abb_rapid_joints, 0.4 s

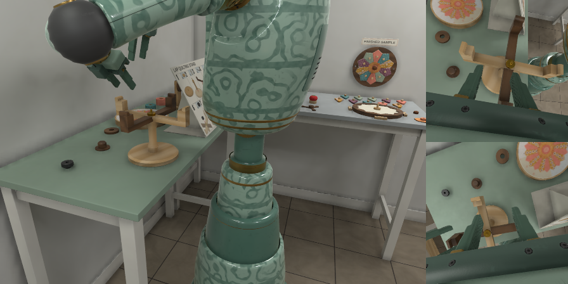R joints 88 10 -85 108 114 -122 -38, 394 15 321, 27 -3 -96, -8 -100 1, 50. L joints 50 61 -61 119 120 -72 150, 359 151 255, -5 -67 -74, -100 8 -1, 48. Torso joints 487. Base. Camera -172 889 434, 29 -88 -38, -94 -33 2
T_ROB_R: MoveAbsJ [87.6,10.2,-85.1,107.5,114.0,-122.1,-38.4], vmax, fine, tool0;
T_ROB_R: g_MoveTo 50.1;
T_ROB_L: MoveAbsJ [50.1,60.8,-60.9,118.6,119.9,-72.2,149.9], vmax, fine, tool0;
T_ROB_L: g_MoveTo 47.5;
Set_torso [487.2];
Set_base [0.0,0.0,0.0];

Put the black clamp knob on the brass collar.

T_ROB_L: MoveAbsJ [51.9,61.6,-60.1,116.3,124.2,-74.9,148.4], vmax, fine, tool0;
